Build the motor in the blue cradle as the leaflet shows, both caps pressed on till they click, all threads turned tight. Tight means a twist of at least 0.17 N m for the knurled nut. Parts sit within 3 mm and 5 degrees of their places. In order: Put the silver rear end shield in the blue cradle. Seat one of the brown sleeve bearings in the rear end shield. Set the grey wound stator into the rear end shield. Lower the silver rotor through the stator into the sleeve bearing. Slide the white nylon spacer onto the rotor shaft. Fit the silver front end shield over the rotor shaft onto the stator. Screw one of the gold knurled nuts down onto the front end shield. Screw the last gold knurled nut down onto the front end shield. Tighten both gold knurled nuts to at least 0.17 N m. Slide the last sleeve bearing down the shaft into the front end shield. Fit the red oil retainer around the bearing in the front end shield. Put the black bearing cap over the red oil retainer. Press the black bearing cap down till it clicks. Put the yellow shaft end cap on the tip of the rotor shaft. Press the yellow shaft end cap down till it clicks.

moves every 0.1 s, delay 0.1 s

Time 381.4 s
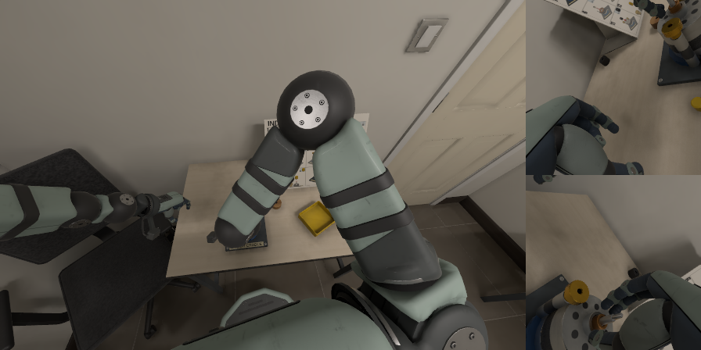C550 R484634313502600503482498598024t512521604i520557606m505558606r492534556e517530298 L434634318500600500447500415026t513487604i513434605m505464562r492466555e407528260 E484551

R504479501t501493501i500508500m500507500e517488499
R514475509t501492501i500508500m500508500e531485504
R526479519t500494500e543488510
R536491528
R542502532500499500500
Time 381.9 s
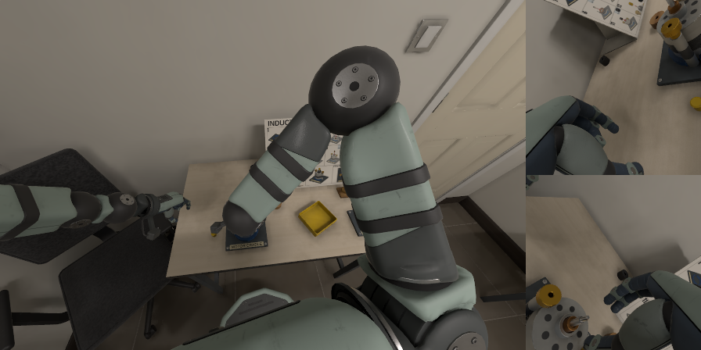C550 R491625319502600503481498598041t513513605i520566606m505566606r492534556e534524301 L434634318500600500447500415026t513487604i513434605m505464562r492466555e407528260 E484551

R545508533
R546509531500499500500
R548508527499499500500e568519511
R550508525
R551509522500499500500
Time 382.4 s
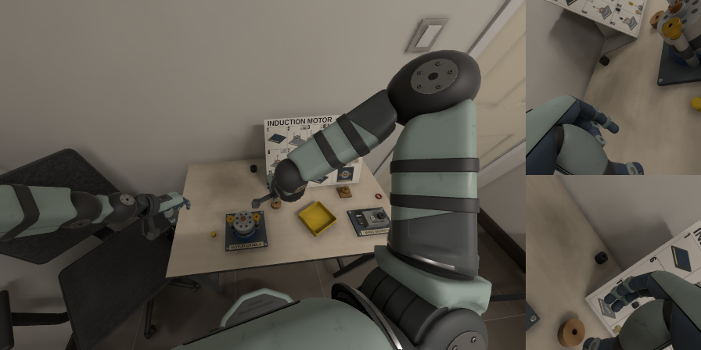C550 R514628335502600502480499598042t512512604i520566606m505567606r492534556e567531306 L434634318500600500447500415026t513487604i513434605m505464562r492466555e406528260 E484551

R552508520500498500500
R553508516
R554508512500499500500
R555508508500499500500e563538465
R554508505e557544460
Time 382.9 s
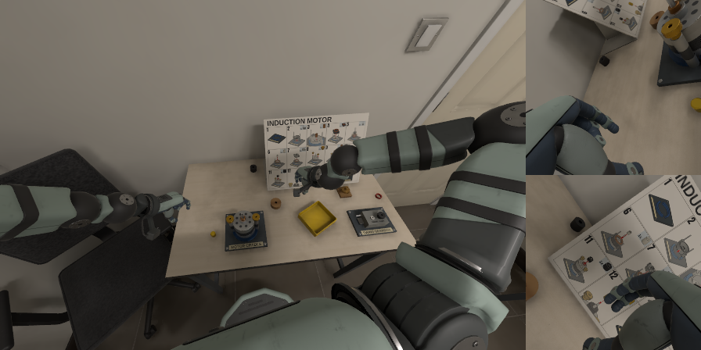C550 R541633344501600502478499598042t512512604i520566606m505567606r492534556e602546294 L434634318500600500447500415026t513487604i513434605m505464562r492466555e406528260 E484551

R551508503499499500500e547546459
R546507502e537555461
R539506501500499499500e527572463
R533506500500499500500e514580470
R530506499499499500500e503562478
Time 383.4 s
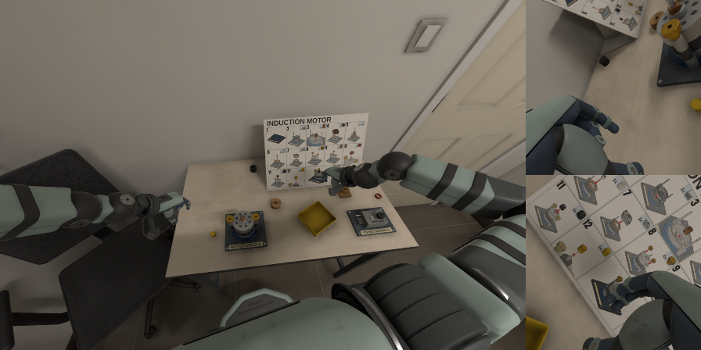C550 R565636346501600501476499597042t512512604i520566606m505567606r492534556e619581274 L434634318500600500447500415026t513487604i513434605m505464562r492466555e406528260 E484551

R533506499e501538480
R540506500500499499500e502521478
R549506501e503510478
R555507501499499500500e503506481
R555507502
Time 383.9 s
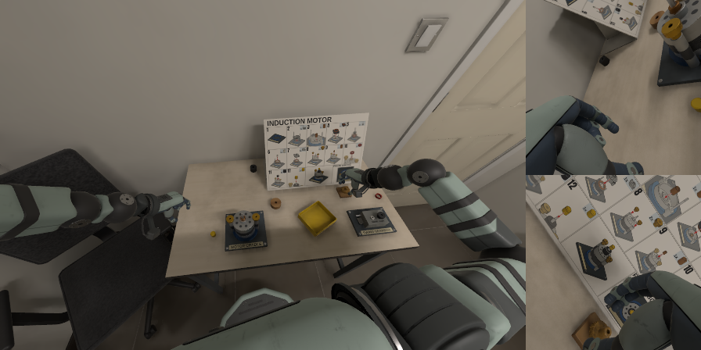C550 R587640347500600501475500597042t512512604i520566606m505567606r492534556e620594262 L434634318500600500447500415026t513487604i513434605m505464562r492466555e406528260 E484551

R554507502500499500500
R553507502
R552509502500499500500
R549510502
R538514501500499499500
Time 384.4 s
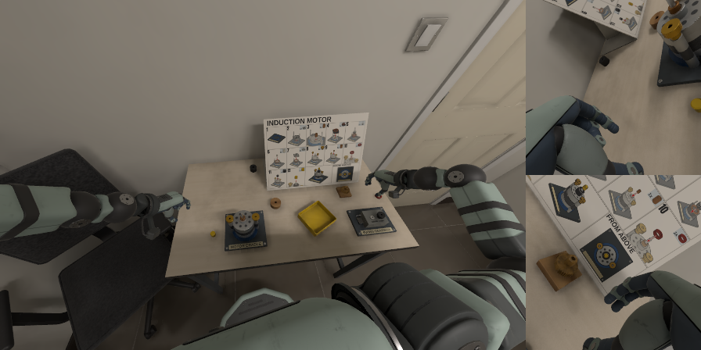C550 R615644349499600500473500596042t512512604i520566606m505567606r492534556e620592261 L434633318500600500447500415026t513487604i513434605m505464562r492466555e406528260 E484551

R525518500
R512513499
R504505499
R500500499500500500500
hold
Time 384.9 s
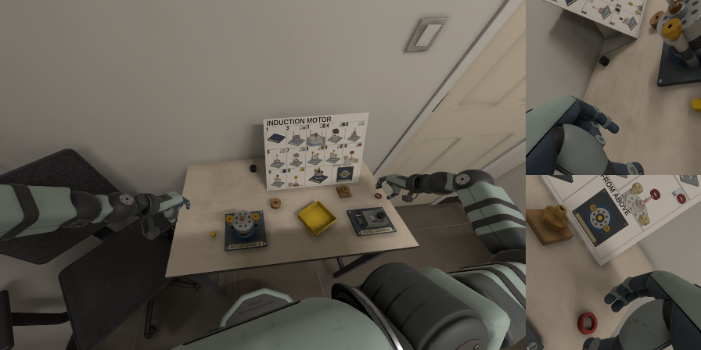C550 R625650349500600500472500596042t512512604i520566606m505567606r492534556e620591262 L434633318500600500447500415026t513487604i513434605m505464562r492466555e406528260 E484551

hold
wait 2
R498498498
R497498498
hold
hold
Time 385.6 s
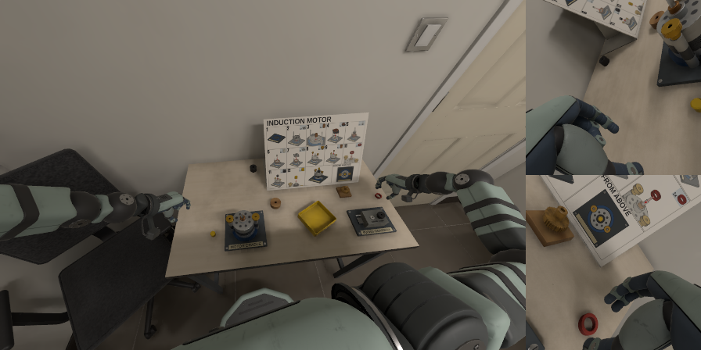C550 R624650349500600499472501596042t512512604i520566606m505567606r492534556e621591262 L434633318500600500447500415026t513487604i513434605m505464562r492466555e406528260 E484551

hold
R500508502e498502505
R500517504
R500520503
R500517500
R500509499
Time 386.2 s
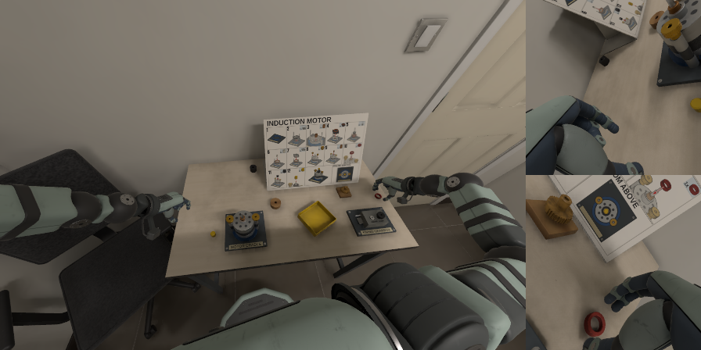C550 R624657351500600499472501596042t512512604i520566606m505567606r492534556e620592264 L434634318500600500447500415026t513487604i513434605m505464562r492466555e406528260 E484551

hold
hold
hold
R499502498
R499503497
hold
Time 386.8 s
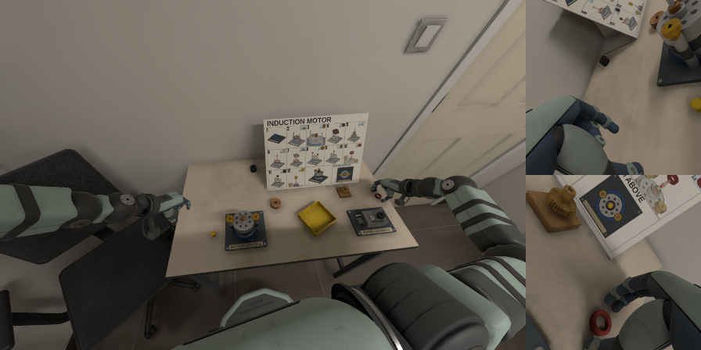C550 R625659351500600500472500596041t512512604i520566605m505566605r492534556e620592265 L434634318500600500447500415026t513487604i513434605m505464562r492466555e406528261 E484551

hold
Rt500504500i500496500m500497500
Rt500506500i500495500m500495500
Ri500495500
Rt500505500i500495500m500495500
Rt500505500i500494500m500495500
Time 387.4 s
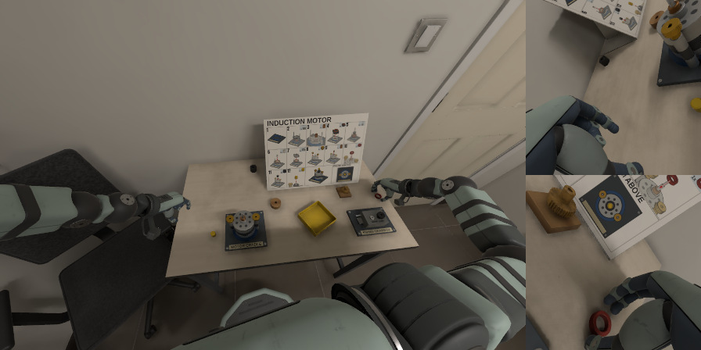C550 R625659351500600501472499596035t512515605i520564606m505562605r492534556e620592265 L434634318500600500447500415026t513487604i513434605m505464562r492466555e406528260 E484551

Rm500495500
Rt500505500i500493500m500495500
Rt500505500i500493499m500495500
Rt500505500i500492499m500495500
Rt500500499i500492500m500501500
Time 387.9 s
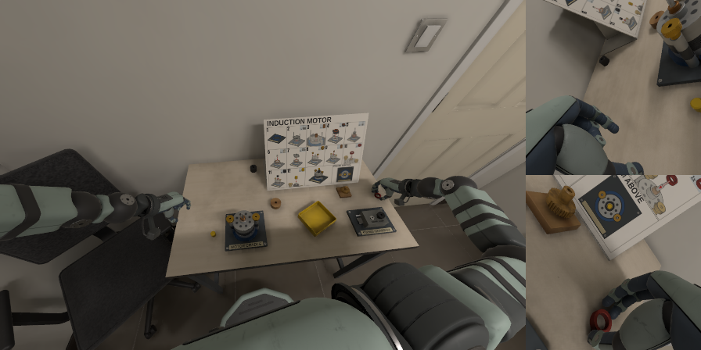C550 R625658351500600501472499596023t512521605i520559606m505555606r492534556e620592265 L434634318500600500447500415026t513487604i513434605m505464562r492466555e406528260 E484551

Rt500499500i500495500
Rt500503499i500499499m500497499
Rt501510499i499498499m500495499r500500498
Rt501510498
Rr500500497
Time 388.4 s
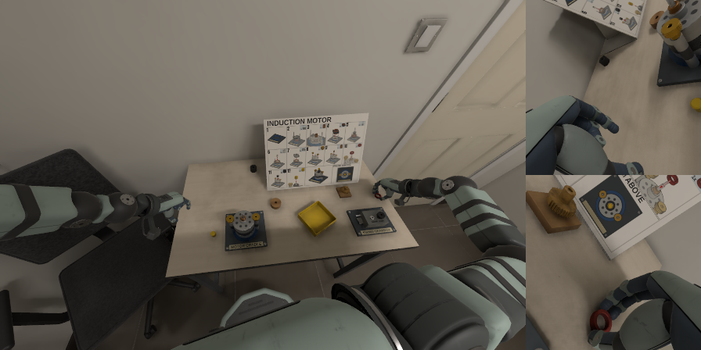C550 R625659351500600500472500596021t512522605i520555605m505555605r492534555e620592265 L434634318500600500447500415026t513487604i513434605m505464562r492466555e406528261 E484551

Ri500497499
Rr500500498
hold
Rr500500498
R500497497
R499487497
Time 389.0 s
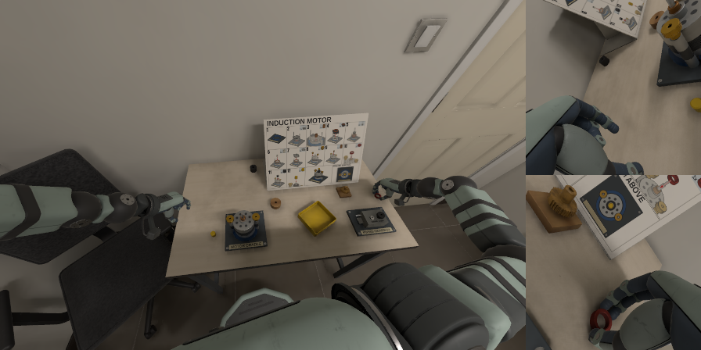C550 R625659351500600500472500596020t512522604i520555605m505555605r492534551e620592265 L434634318500600500447500415026t513487604i513434605m505464562r492466555e406528261 E484551

R493474498m500495498r500501498
R483463496
R470465494
R457475492e499509493
R449485492e498510496
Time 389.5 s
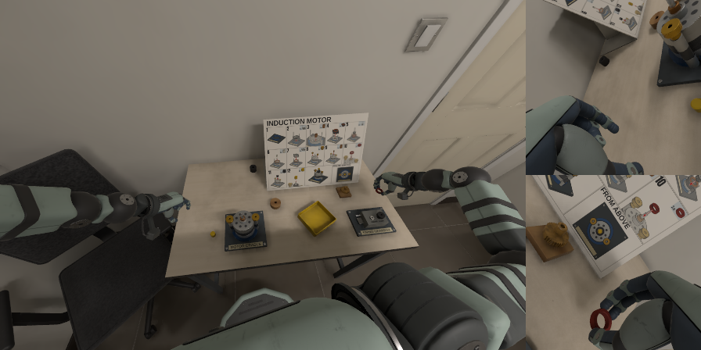C550 R615645349500600500472500596020t513522604i520555605m506554605r492535549e620593261 L434634318500600500447500415026t513487604i513434605m505464562r492466555e406528260 E484551

R446489492500500500500e499505499
R445490492e500499503
R445490491e500494509
R445489491500500500500e500488514
R446489491e500480519
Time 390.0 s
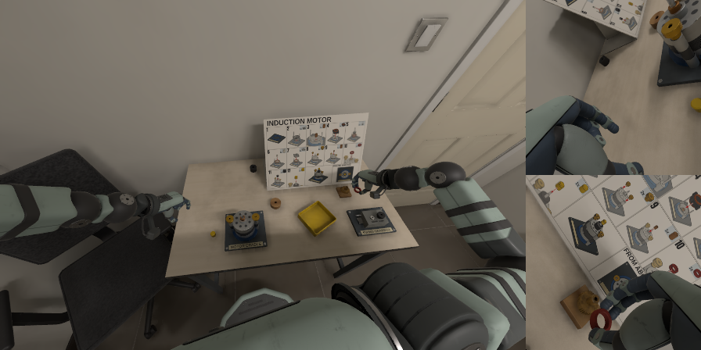C550 R588639346501600499472501596020t513522604i520555605m506554605r492535549e620592263 L434633318500600500447500415026t513487604i513434605m505464562r492466555e406528260 E484551

R446489492e500470524
R446490492500500500500
R446490492
R446489492
R446489491
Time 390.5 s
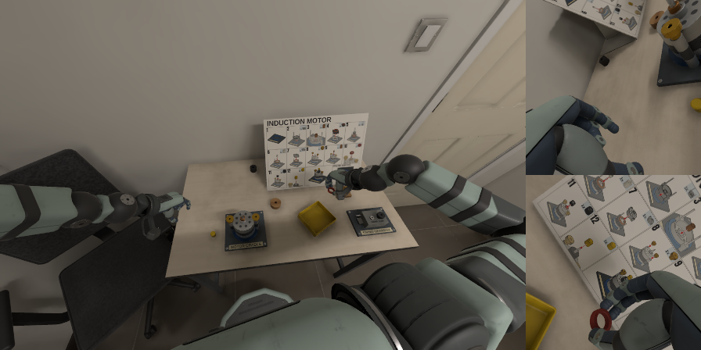C550 R559635342502600499472501596020t513522604i520555605m506554605r492535549e616568280 L434634318500600500447500415026t513487604i513434605m505464562r492466555e406528260 E484551

R445489491
R445490490e449452545
R445490489e442460541
R445489487e436464535
R446489484e433468527
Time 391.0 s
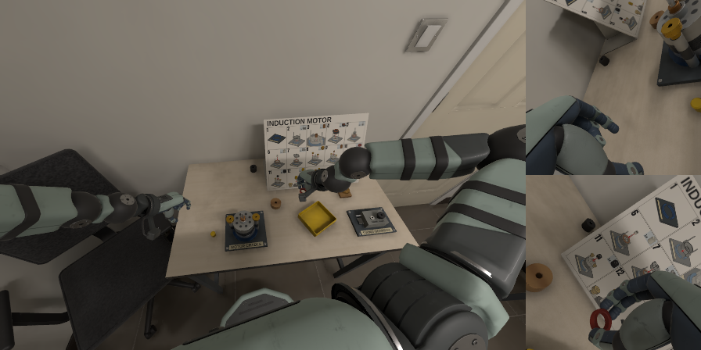C550 R531630337501600498472502596020t513522604i520555605m506554605r492535549e589542302 L434634318500600500447500415026t513487604i513434605m505464562r492466555e406528260 E484551

R448490481
R449490479
R450490477
R452490474
R454490472
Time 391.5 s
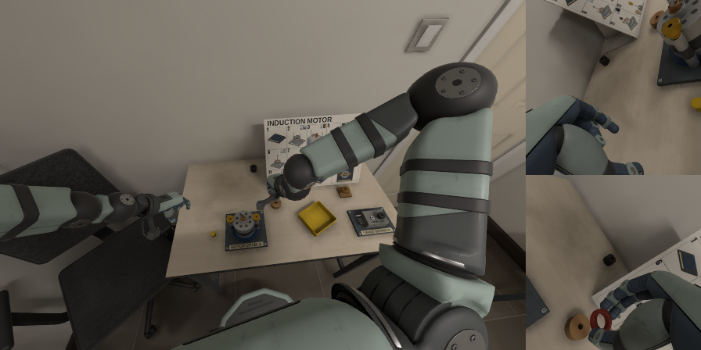C550 R505625326502600498472502596020t513522604i520555605m506554605r492535549e554528306 L434634318500600500447500415026t513487604i513434605m505464562r492466555e406528260 E484551

R455491471e447490489
R460494474
R470501479499500500500
R481503487t501506499r500501500
R492502494t500505499i499498500m500496499
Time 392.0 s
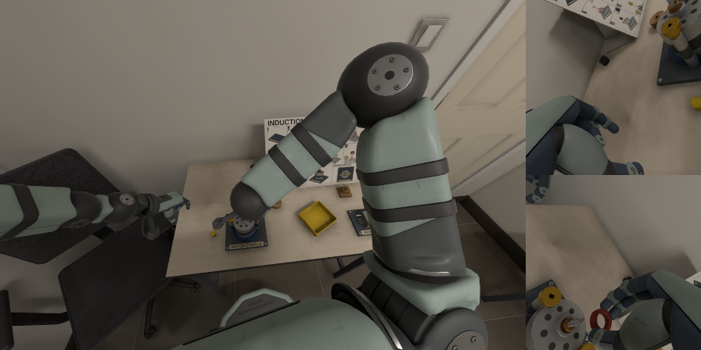C550 R485623314502600497472503596020t513522604i520555605m506554605r492535549e532525301 L434633318500600500447500415026t513487604i513434605m505464562r492466555e407528260 E484551

Rr500500501
Rt500506499
hold
hold
hold
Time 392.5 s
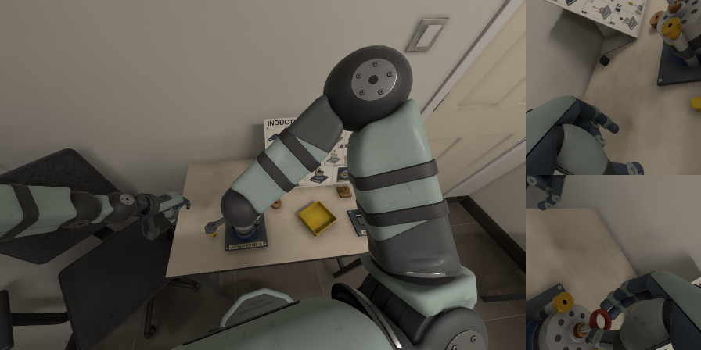C550 R483623313502600497472503596021t513522605i520555606m506554606r492535549e531525301 L434633318500600500447500415026t513487604i513434605m505464562r492466555e406528260 E484551

R503500500
R503500501
hold
hold
hold
R502508498501500501500
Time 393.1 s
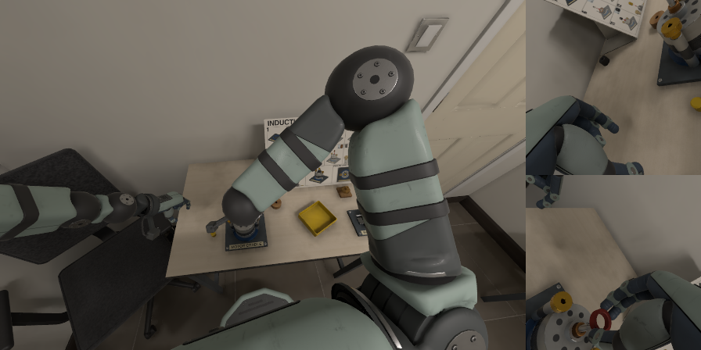C550 R484624314502600497472503596021t513522605i520555606m506554606r492535549e532525301 L434634318500600500447500415026t513487604i513434605m505464562r492466555e406528260 E484551

R503515497
R503519497
R502517499
R501510499
R501503499
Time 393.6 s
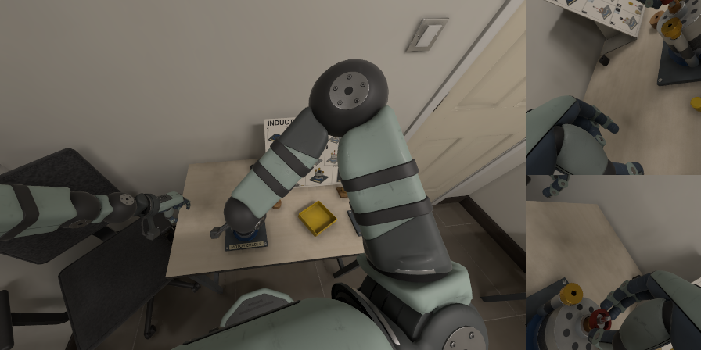C550 R484631313501600498472502596021t513522605i520555606m506554606r492535549e527530303 L434634318500600500447500415026t513487604i513434605m505464562r492466555e407528260 E484551

hold
hold
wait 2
R501502500
R501504499
R501506499
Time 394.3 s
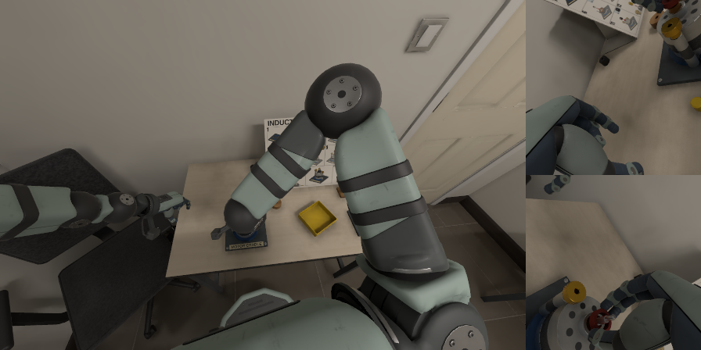C550 R484632313501600498472502596021t513522605i520555606m506554606r492535549e526531304 L434633318500600500447500415026t513487604i513434605m505464562r492466555e407528260 E484551

R501506499
R501504499
hold
hold
hold
R501500499
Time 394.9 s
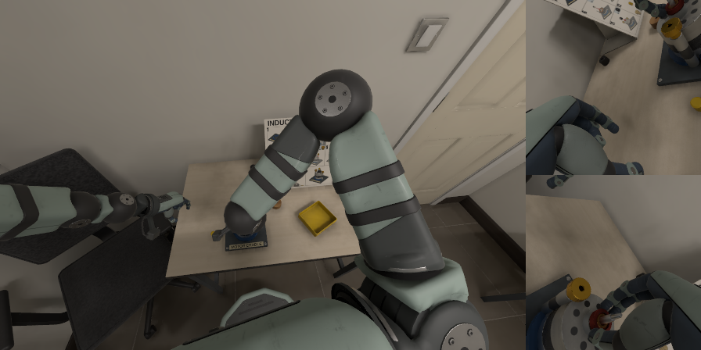C550 R484634313501600498472502596021t513522605i520555606m506554606r492535549e525532304 L434634318500600500447500415026t513487604i513434605m505464562r492466555e407528260 E484551

Rt499504499i500499499m499497499
Rt500501500i500499500m500499500
Rt500499500i500501500m500501500
hold
Rt500499500i500501500m500501500
Rt500499500i500501500m500501500
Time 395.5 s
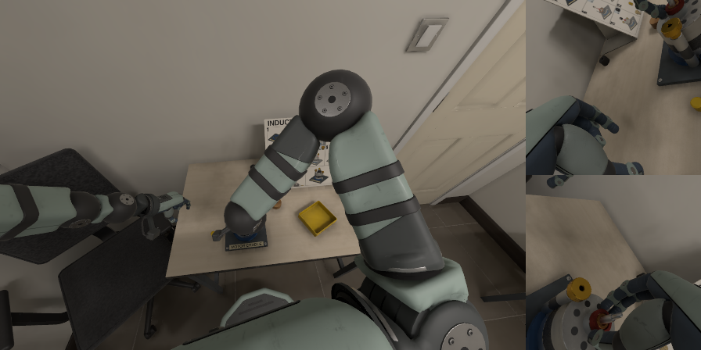C550 R484634313501600498472502596023t513521605i520557606m506556606r492535549e525532304 L434633318500600500447500415026t513487604i513434605m505464562r492466555e407528260 E484551

Rt500497500i500503500m500503500
Rt500496500i500505500m500506500r500499502
Rr500499504
Rr500499504
Rr500500503
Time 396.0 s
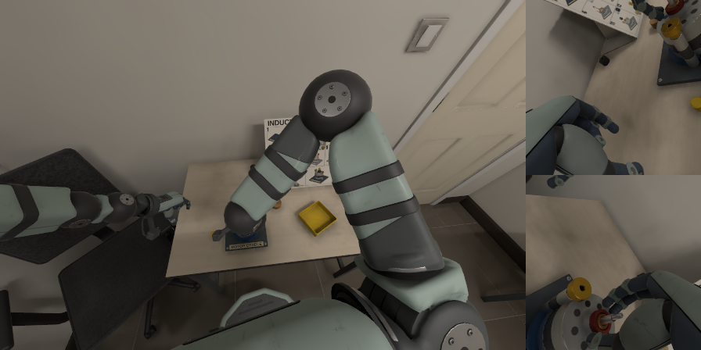C550 R484634313501600498472502596032t512517605i520561606m506562606r492534552e525532304 L434634318500600500447500415026t513487604i513434605m505464562r492466555e407528260 E484551

Rr500500502
hold
Rt500501500r500500501
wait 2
R501488499t500497500i500502500m500502500
R501476501t500494500i500506500m500506500
R501467509501501500500t500491500i500508500m500508500e523483496
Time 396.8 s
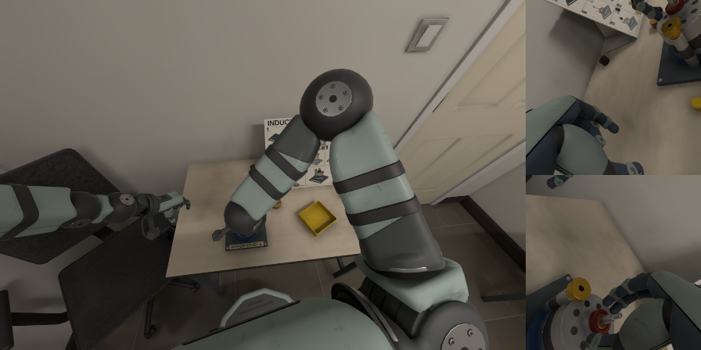C550 R484631313501600498472502596035t512516605i520563606m506563606r492534555e528529302 L434634318500600500447500415026t513487604i513434605m505464562r492466555e407528260 E484551

R500467520500503500500
R498481536500506500500
R497500549500509500500
R496511555500510500500
R496513555501511500500
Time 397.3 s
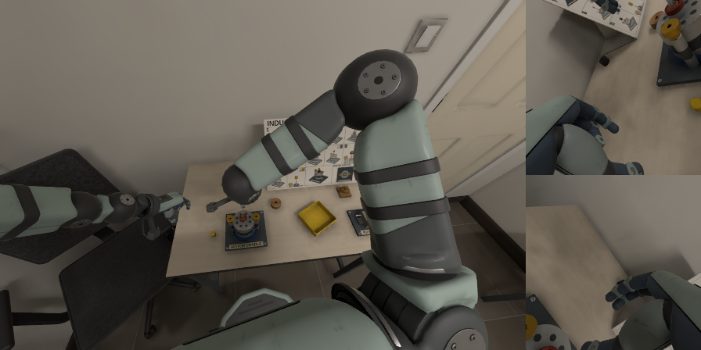C550 R483623331501600498482502598050t512508605i520570606m506570606r492534555e535530306 L434634318500600500447500415026t513487604i513434605m505464562r492466555e406528260 E484551

R498514553501511500500
R499514553501511500500
R501515552501510501500
R503517552501510501500
R507520551501510500500
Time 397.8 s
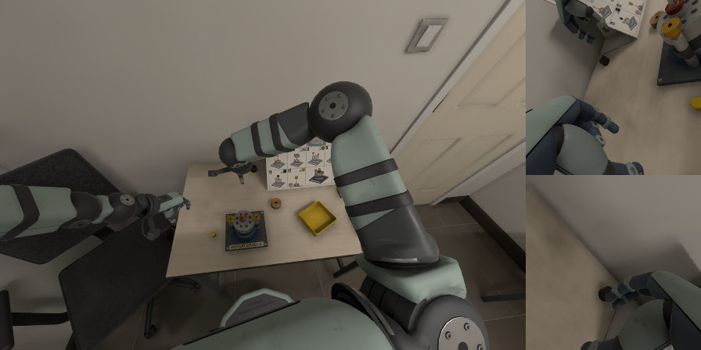C550 R482631359501600498501502600050t512508605i520570606m506570606r492534555e529543312 L434634318500600500447500415026t513487604i513434605m505464562r492466555e407528260 E484551

R511522549501510500500
R516525545501511500500
R519526540501510500500
R518523533501508501500
R515518525501506501500
